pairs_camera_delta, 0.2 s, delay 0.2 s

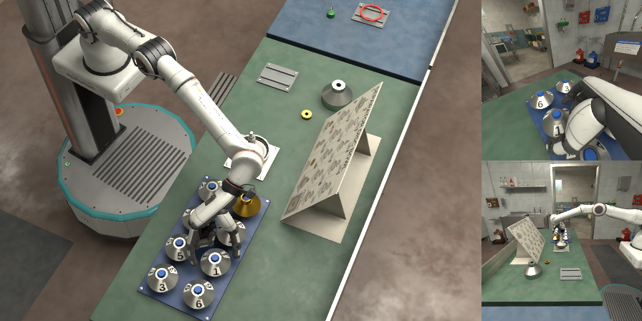R -75 273 1769, 13 95 30, -98 17 -10, 67, tips 21 6 177, 21 127 178, 8 62 106, -14 57 94, -30 56 84. Base. Camera 1671, -2 -56 -83

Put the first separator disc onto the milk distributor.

position x=+1 y=+9 z=+7 rotation rx=-0.5 ry=+0.0 rz=-0.3 grip=-1 thumb thumb_x=+0 thumb_y=+1 thumb_z=+0 index index_x=+0 index_y=+0 index_z=+0 middle middle_x=+0 middle_y=+0 middle_z=-1 ring ring_x=+0 ring_y=+0 ring_z=+0 little little_x=+0 little_y=+0 little_z=+0
